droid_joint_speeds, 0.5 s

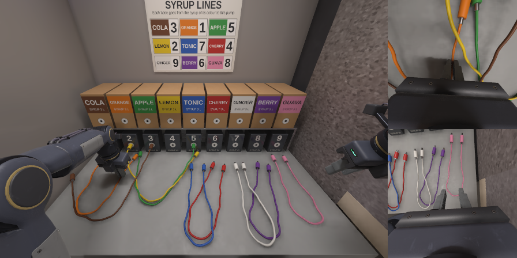R joints -22 -20 -20 87 -26 86 -6, 341 -387 218, 42 0 -91, 0 -100 0, 30. L joints -18 23 -32 85 -6 63 -15, 510 317 14, 14 -1 -99, -8 -100 0, 5. Torso joints 336. Base. Head 0 31. Camera 62 0 514, 86 0 -52, 0 -100 0

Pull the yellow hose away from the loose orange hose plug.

[0.00, 0.00, 0.00, 0.00, 0.00, 0.00, 0.00, 0.72, 0.00, -0.40, -0.11, 0.38, -0.20, -0.06, 0.02, 1.00, 0.000, 0.000, 0.000, 0.000, 0.00, 0.00]
